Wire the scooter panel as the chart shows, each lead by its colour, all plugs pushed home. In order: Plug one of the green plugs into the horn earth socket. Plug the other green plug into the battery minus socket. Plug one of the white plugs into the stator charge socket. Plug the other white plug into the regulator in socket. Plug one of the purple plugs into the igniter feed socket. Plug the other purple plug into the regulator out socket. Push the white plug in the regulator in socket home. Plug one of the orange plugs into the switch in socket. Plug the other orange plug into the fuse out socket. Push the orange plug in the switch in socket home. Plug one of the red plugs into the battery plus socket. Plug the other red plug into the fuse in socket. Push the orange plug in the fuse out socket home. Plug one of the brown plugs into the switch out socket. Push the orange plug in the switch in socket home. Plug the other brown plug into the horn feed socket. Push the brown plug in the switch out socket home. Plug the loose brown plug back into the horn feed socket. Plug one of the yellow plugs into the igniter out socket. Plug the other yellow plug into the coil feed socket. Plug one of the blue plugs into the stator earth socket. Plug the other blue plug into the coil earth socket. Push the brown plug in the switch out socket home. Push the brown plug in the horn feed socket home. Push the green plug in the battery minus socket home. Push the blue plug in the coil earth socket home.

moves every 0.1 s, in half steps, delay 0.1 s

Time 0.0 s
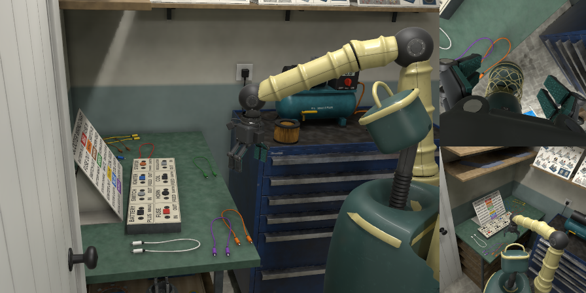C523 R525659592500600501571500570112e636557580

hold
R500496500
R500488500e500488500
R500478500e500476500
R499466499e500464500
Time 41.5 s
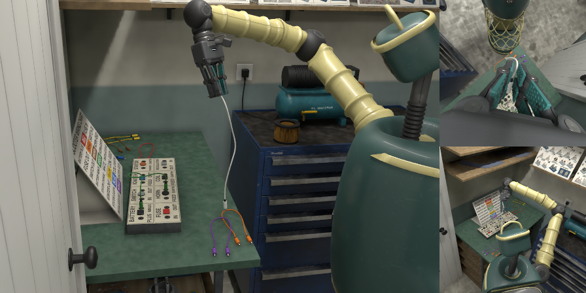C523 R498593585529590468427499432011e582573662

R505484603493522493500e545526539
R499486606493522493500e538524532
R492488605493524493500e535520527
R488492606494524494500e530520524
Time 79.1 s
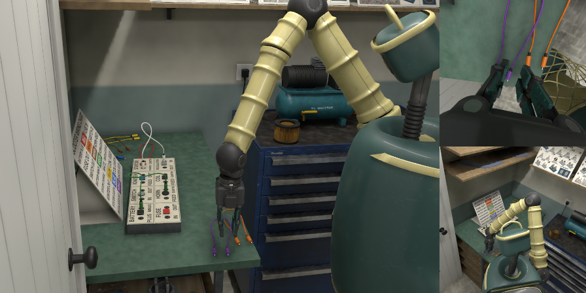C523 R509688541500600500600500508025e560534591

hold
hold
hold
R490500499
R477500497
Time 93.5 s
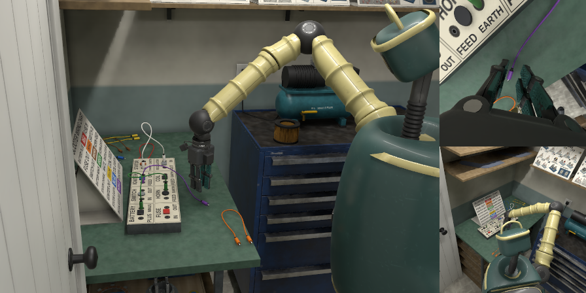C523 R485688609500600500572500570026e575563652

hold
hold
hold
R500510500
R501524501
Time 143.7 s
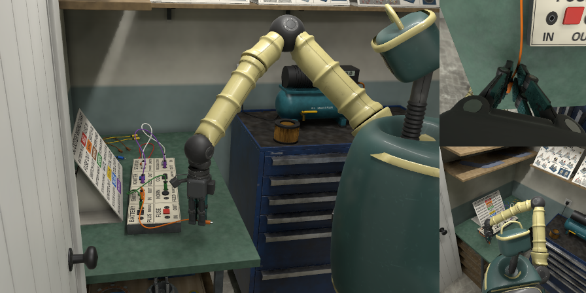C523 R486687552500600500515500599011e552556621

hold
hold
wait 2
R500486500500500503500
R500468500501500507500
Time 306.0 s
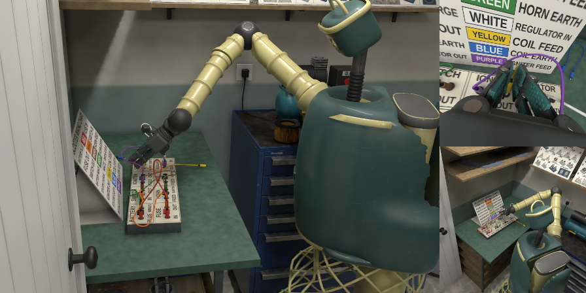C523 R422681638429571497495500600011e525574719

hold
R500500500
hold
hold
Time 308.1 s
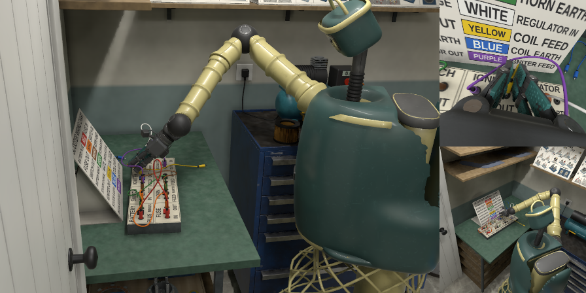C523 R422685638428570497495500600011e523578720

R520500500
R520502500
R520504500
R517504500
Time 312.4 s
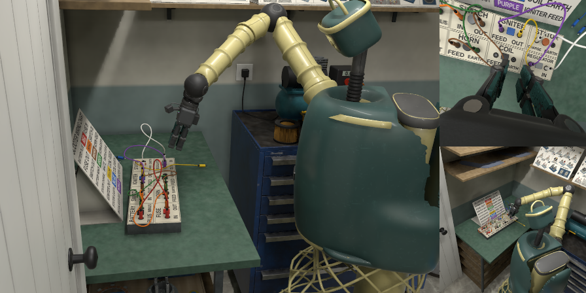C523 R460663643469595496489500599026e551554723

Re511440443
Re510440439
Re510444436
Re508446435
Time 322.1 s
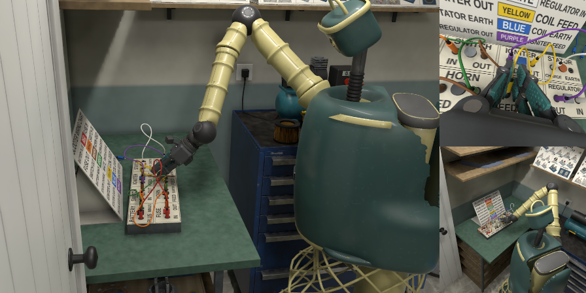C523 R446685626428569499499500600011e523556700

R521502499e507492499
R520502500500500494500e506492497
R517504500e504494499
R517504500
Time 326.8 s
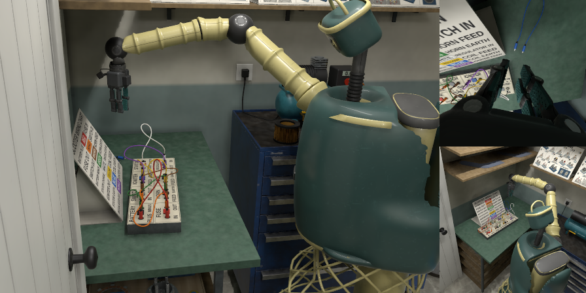C523 R395644685502600499535500594026e513570700

R441590531501504501500
R460604511
R475612500503500506500e472552500
R482614499e476552504
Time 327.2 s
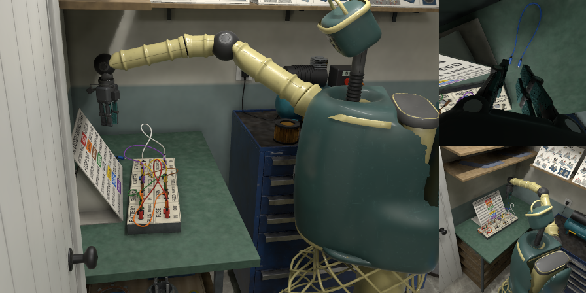C523 R385665689501600499536500593026e502584698

R489608497e479550504
R494592497e484542504
R500564497
R503532497
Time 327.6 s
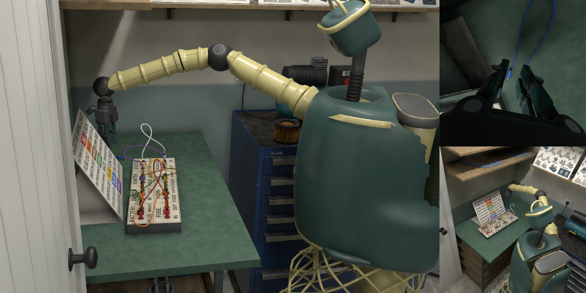C523 R384685689500600500536500593026e499593698

R503516497
R501510499
R500506500
R500502500
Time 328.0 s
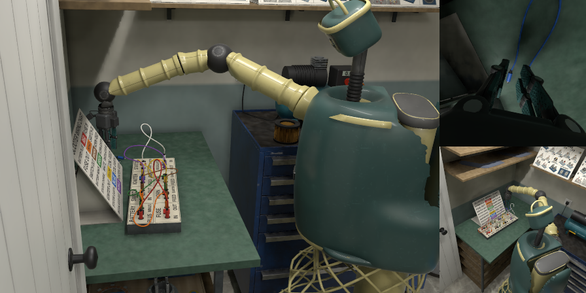C523 R384688689500600500536500593026e498594698

R501500499
hold
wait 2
R503500497500498500500
R507500496500496500500
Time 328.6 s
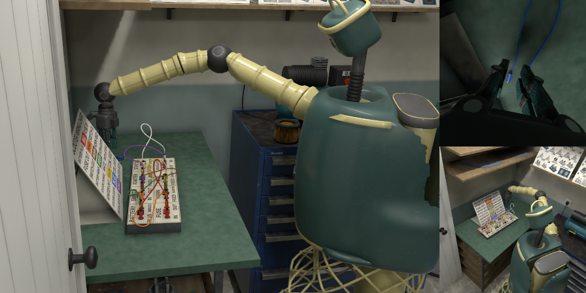C523 R384688689500600500536500593026e498594699

R508498494500496500500
R507498496500496500500
R503506497
R501516499
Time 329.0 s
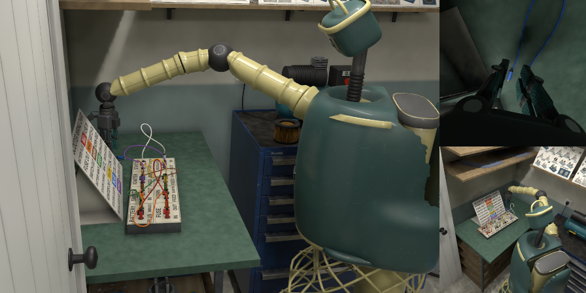C523 R385688688500600500533500594026e499593699

R500532500
R500542500
R501544499
R501538499
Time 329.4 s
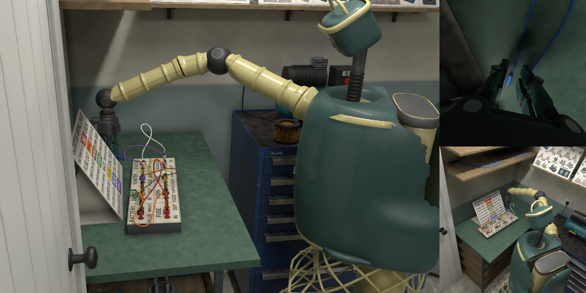C523 R385697688500600500533500594026e498597699

R501528499e496518504
R500516500
R500506500
hold
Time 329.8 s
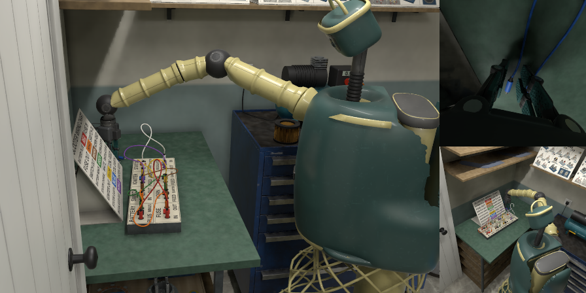C523 R385701688500600500533500594026e497599699

R501498499501500501482
hold
R500498500500500500500
hold
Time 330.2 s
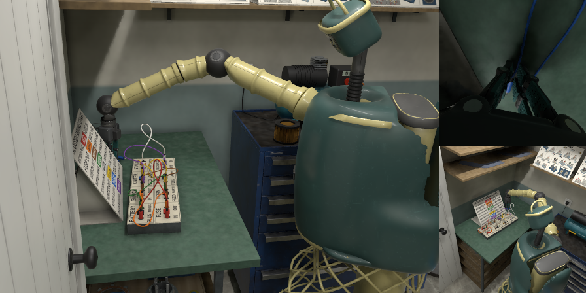C523 R386701688500600500533500594011e497599699

R499498499
R500486497500500500496
R501468499500500500504
R501444499
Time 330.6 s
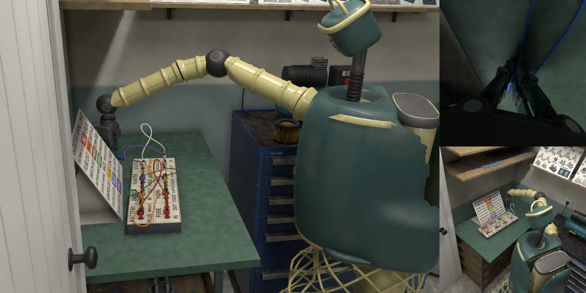C523 R385698688500600500533500594011e498597699

R501432499
R500442500
R499464499e506490503
R500486500
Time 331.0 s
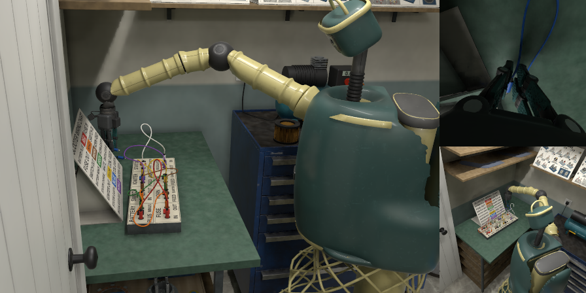C523 R386686688500600500533500594011e500592699

R500496500
hold
hold
hold
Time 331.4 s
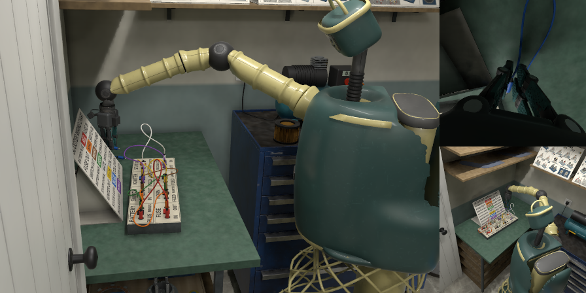C523 R385686688500600500533500594011e500592699

hold
hold
hold
hold
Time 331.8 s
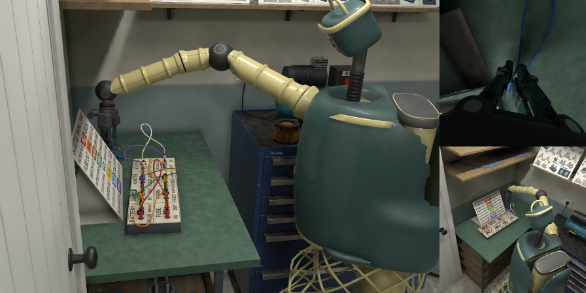C523 R385686688500600500533500594011e500592699

hold
hold
R504498504500490500500
R510498510500480497500
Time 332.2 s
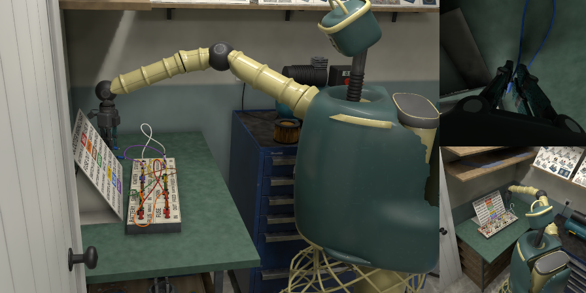C523 R386686688500600500531500595011e500592700

R517498514500464497500
R521498515499448496500
R523496517499440496500
R524496518500438494500e517508528
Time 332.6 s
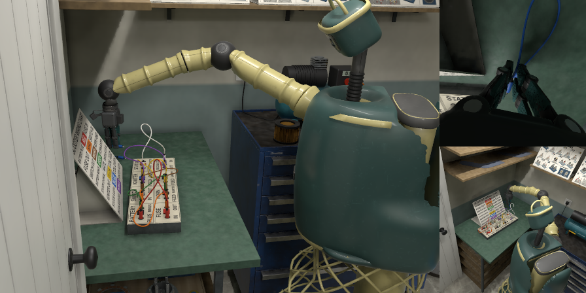C523 R390686692503600500496500600011e502592704

R527498518501438496500
R527498518501436496500
R528496517501436496500
R531496517503438494500
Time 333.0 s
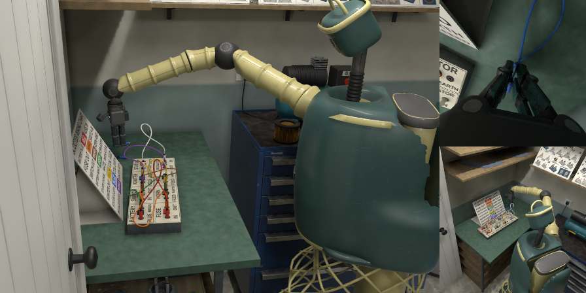C523 R396685696505600503451500587011e506592710

R533498518504438496500e524496530
R531498520504438496500e527498532
R534498523503438497500e528496534
R534498523503436497500e534492534
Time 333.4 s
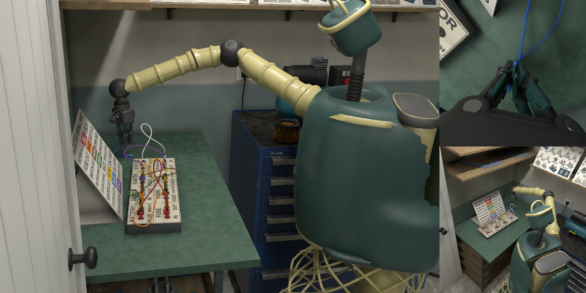C523 R403685701505599509417500555011e512591717

R537498523504436499500e535492535
R537496523506438497500e537494537
R537496525504438499500
R535498527504438499500
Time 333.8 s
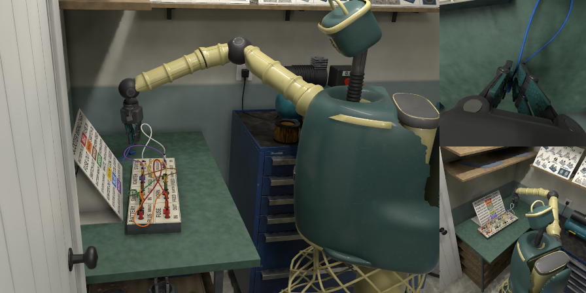C523 R410685706501599514401500511011e520590725

R537496528506438500500
R537494528506436500500
R538492532504434501500e561504552
R537486531500440500500e561510552
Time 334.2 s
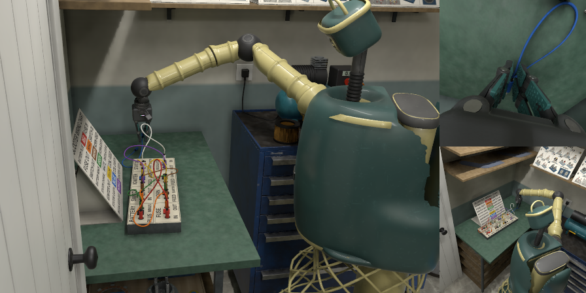C523 R418684713494598517407500464011e532589734

R517464506489460494500e535508530
R491440472476484487500
R466438441469504480500
R453446420463518477500
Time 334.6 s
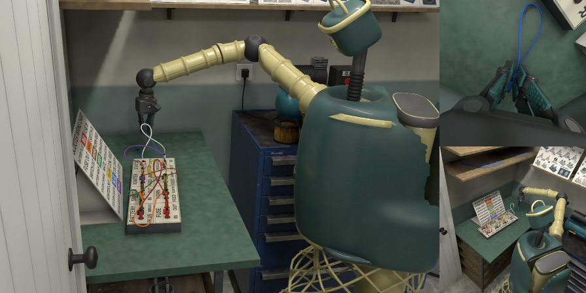C523 R418674709499600501414499449011e532590736

R457462404459522476500e435528458
R474478398455520478500e448540473
R504504400450502476500e460554489
R528526407449484475500e469566497
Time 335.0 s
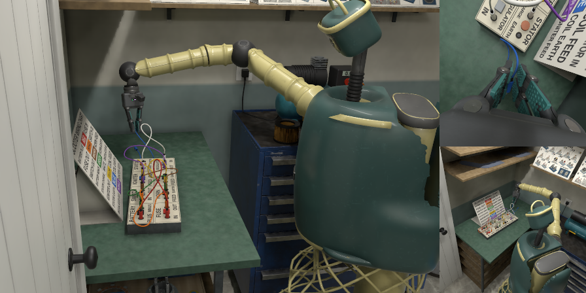C523 R413669688515594469410500457011e521597729

R544544414450474473500e467578499
R548548423453472470500
R548544432465478476500
R541534442476486485500
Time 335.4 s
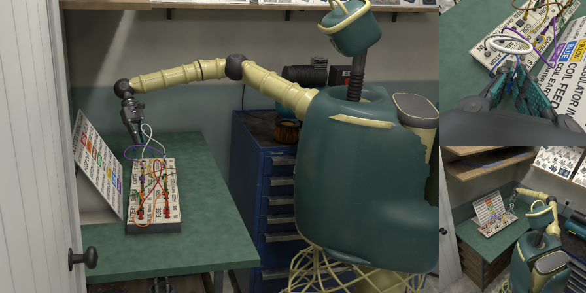C523 R422679672539575447419500441011e515611728

R528518460489492492500
R517510477
R508504489
R506502494
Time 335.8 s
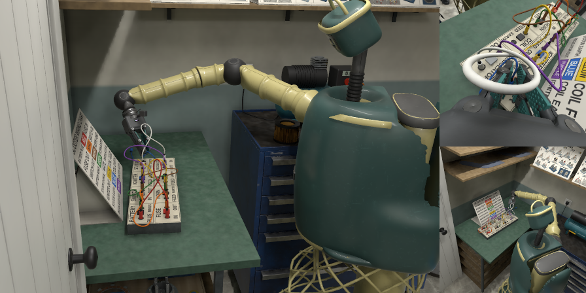C523 R427681666544571445421500438011e515614729

R504500496
hold
R500500497
hold
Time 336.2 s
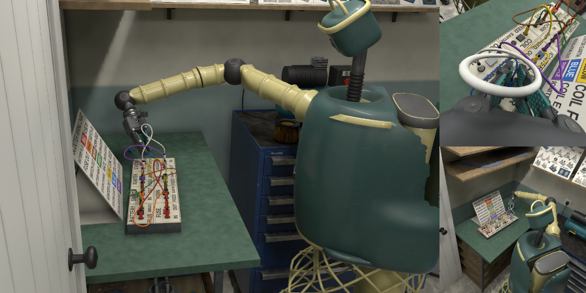C523 R427681665544571445421500438011e515614729

hold
R504512496
R507522493
R506522494
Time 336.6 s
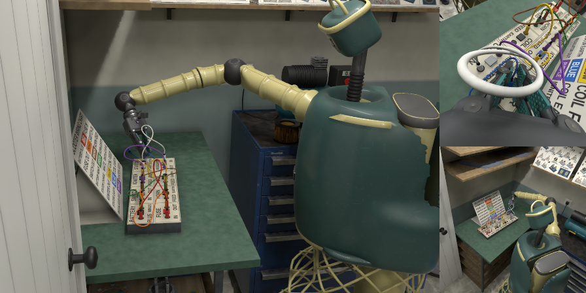C523 R428684665544571445421500438011e515615729

R500514497
R499508501
R496506504
R493504507
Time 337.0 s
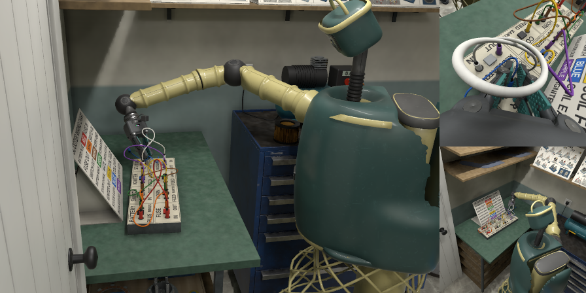C523 R428685665544571444421500438011e514615729

R490502513
R487500516
R487502516
R487504516
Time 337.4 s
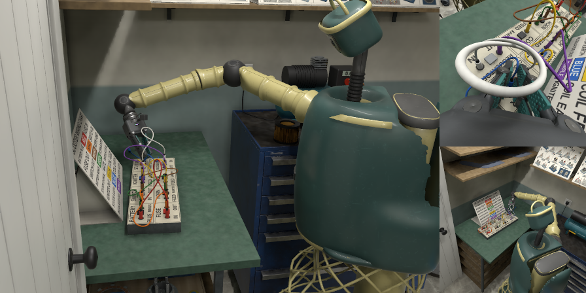C523 R427685666545570444421500438011e514616728

R489504514
R490504513
R493506510501500501490
R496508504
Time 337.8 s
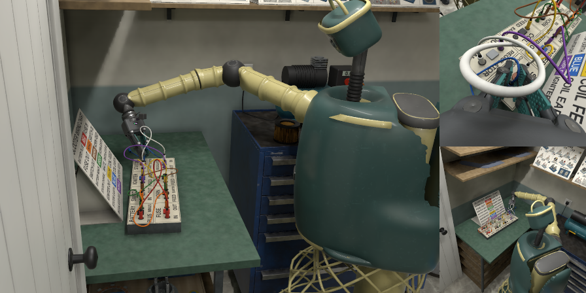C523 R425685668544570444421500438011e513616728

R497512503
R497516503
R499518501
hold
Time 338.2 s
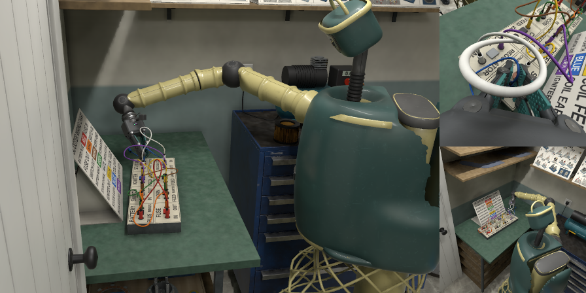C523 R425686668544570444421500438011e513617727

hold
R497510503
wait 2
R499506501
R499502499501500501515
hold
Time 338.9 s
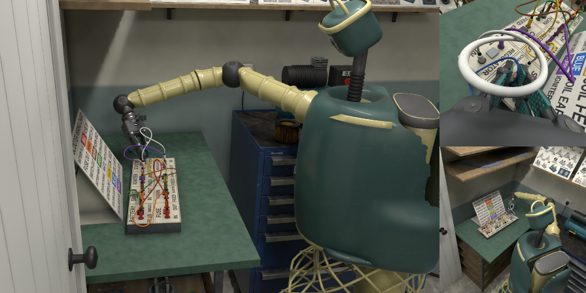C523 R425686668544571444421500438011e513616727

R500500500
hold
R500496500
R492486509503500503500
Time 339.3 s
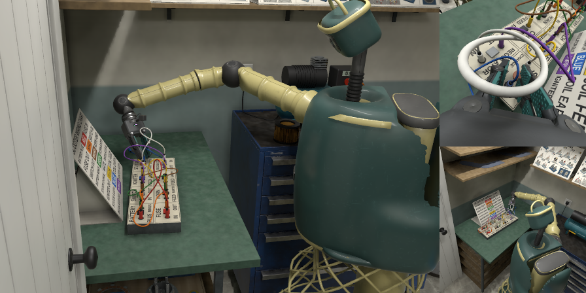C523 R425686668544571445421500438026e513616728

R483472520506500506500
R477458528514500511500e503472497
R475450534524500518500
R469442537528500523500
